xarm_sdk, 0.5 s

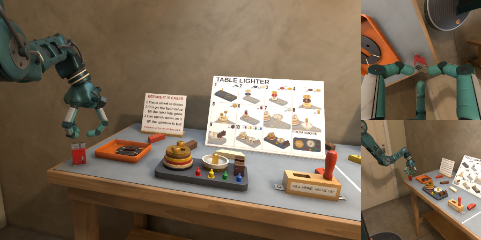R 482 196 89, -10 10 -99, -70 70 14, 32, tips 0 -24 137, 21 12 137, -21 12 136. Base. Camera 26 -308 300, 90 38 -24, 39 -92 4
arm.set_servo_cartesian([481.8, 196.2, 89.2, 172.1, -0.1, -135.3])
arm.set_gripper_position(187)
arm.move_thumb(0.0, -24.4, 136.5)
arm.move_index(21.3, 12.3, 136.8)
arm.move_middle(-21.3, 12.3, 136.2)
base.move(0.0, 0.0, 0.0)

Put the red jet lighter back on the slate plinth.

arm.set_servo_cartesian([483.5, 195.9, 89.3, 171.9, 0.1, -135.4])
arm.move_thumb(0.0, -24.0, 136.4)
arm.move_index(21.5, 12.4, 136.9)
arm.move_middle(-21.7, 12.0, 136.3)
base.move(-0.1, 0.0, 0.0)
